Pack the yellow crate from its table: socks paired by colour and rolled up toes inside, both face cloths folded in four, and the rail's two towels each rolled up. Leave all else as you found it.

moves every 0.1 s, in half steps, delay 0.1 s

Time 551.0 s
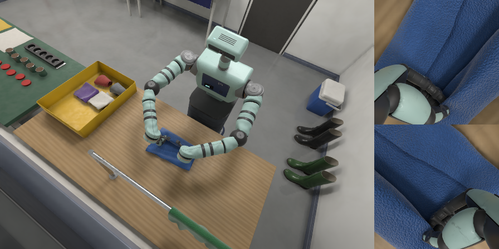C558 R488749376545554571471584455002t513533604i518548605m504547605e465692430 L528749355545554571529416546002t513466603i517452604m503451605e587694353

R504504507484500511500 L504504505486500510500t501489496
R504502507486500508500 L504504505486500510500e519514495
R502502506490500507500 L503502503488500508500
R501500504491500507500t501513495 L503502503491500505500
R501498502495500504500t501511496i500491497 L503500503495500504500
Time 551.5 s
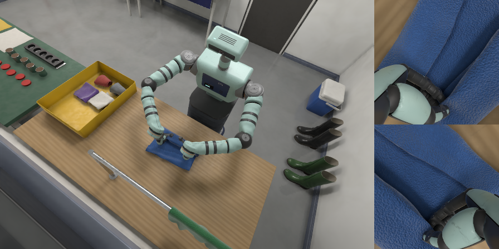C558 R489751377540566564464575445002t513533604i517548605m504547605e460692434 L528751355540566563536425556002t513465603i517452604m503451605e593696352

R502498501496500501500i500492497m500497499 L502500501497500503500
R502498501495500504500t500507498i500494498m500498499 L502498501497500503500t501493498i500506498m500504499
R501496502495500504500t499500500i499499499m500501500 L502498501495500504500t500502500i500500499m500499500
R501494502495500504500t499494500i499504500m500504500 L502496501493500504500t499508501i500496500m500497500
R501494502493500504500t499495500i500503500m500503500 L502496499493500504500t499508501i500496501
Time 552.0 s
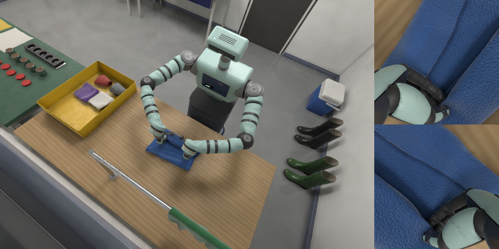C558 R489751377538570560462571441005t513531604i518549605m504549605e459692436 L528751355538570560538429559004t514467603i518451604m503450605e595696351

R500494500493500504500t499491500i500507500m500507500 L500496500495500504500t499510501i500493501m500495500
R500494500495500504500t499494500i500503500m500503500 L500494500495500504500t500508501i500496501
R499492498493500504500t500493500i500506500m500506500 L499492498493500504500t500507500i500495500m500495500
R499490496491500507500t500498500i500503500m500503500 L498490499491500507500t500502500i500498500m500497500
R496488495491500507500t501496500i500506500m500506500 L496488495491500507500t500503500i500495500m500495500
